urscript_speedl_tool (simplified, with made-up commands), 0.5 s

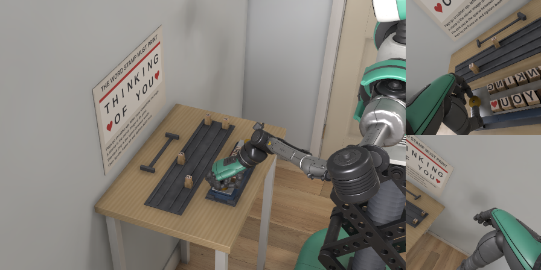R 244 661 1635, 0 100 0, -93 0 38, 96, tips 15 -12 123, 21 106 124, 4 106 125, -13 107 122, -28 104 102. L 60 1064 1149, -2 100 -1, 99 2 -10, 10, tips 19 -30 107, 17 -65 108, 6 -44 67, -10 -40 60, -21 -40 54. Base. Camera 1939, 0 60 80, 100 0 0

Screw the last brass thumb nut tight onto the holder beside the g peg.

right: speedl(in_tool([0.000, 0.000, 0.000, 0.00, 0.00, 0.00]), a=5)
right: rq_move(0)
right: set_thumb([0.000, 0.000, 0.000])
right: set_index([0.000, 0.000, 0.000])
right: set_middle([0.000, 0.000, 0.000])
right: set_ring([0.000, 0.000, 0.000])
right: set_little([0.000, 0.000, 0.000])
left: speedl(in_tool([0.002, -0.002, 0.001, 0.00, 0.02, 0.99]), a=5)
left: rq_move(255)
left: set_thumb([0.000, 0.000, 0.000])
left: set_index([0.000, 0.000, 0.000])
left: set_middle([0.000, 0.000, -0.005])
left: set_ring([0.000, -0.002, -0.002])
left: set_little([-0.001, -0.003, -0.004])
set_base([0.000, 0.000, 0.000])
